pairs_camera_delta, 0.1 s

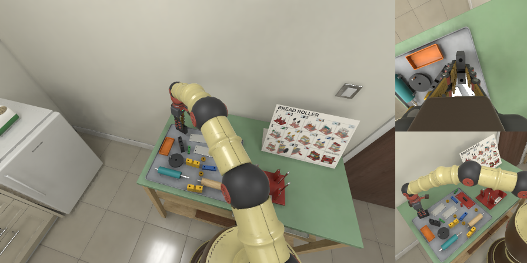R -103 -40 1130, 0 61 79, 56 -66 51, 21. Base. Camera 971, 0 -61 -79

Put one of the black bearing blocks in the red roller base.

position x=+35 y=+7 z=-40 rotation rx=-0.6 ry=+4.0 rz=+5.1 grip=-21 | base forward=+0 left=+0 turn_left=+0.0
